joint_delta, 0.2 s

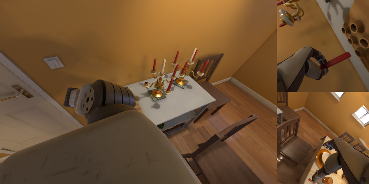R joints 56 77 -29 120 -105 86 -146, 486 -364 1316, 2 1 -100, 100 3 2, 96, tips 15 -12 123, 21 106 124, 4 106 125, -13 107 122, -28 104 102. L joints -43 44 1 102 -40 -81 43, 180 644 939, -45 84 -30, -88 -47 0, 14, tips 16 -31 124, 23 -61 125, 6 -60 125, -9 -40 61, -21 -40 55. Torso joints 893. Base. Head 66 50. Camera 80 71 1601, 26 59 -77, 92 -40 0

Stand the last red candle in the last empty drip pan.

R500499499499499501499500 L524519524563538461426486t500492498i500504499m500505498r500500498l500500498 B500500500 E500500
